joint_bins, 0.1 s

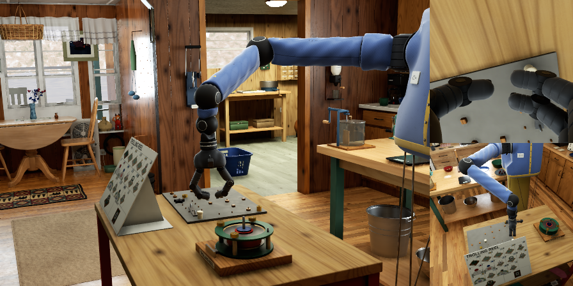R joints 95 36 -115 92 -69 6 154, 803 -236 924, -5 2 -100, 99 -14 -5, 17, tips 0 -20 159, 15 19 160, -15 19 160. Torso joints 806. Base. Camera 1013 1394 1396, -13 -98 -17, -99 14 -3

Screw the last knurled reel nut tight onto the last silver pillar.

125 132 127 120 130 129 120 28 128 128 128 128 128 128 128 128 128 135 128 128 128
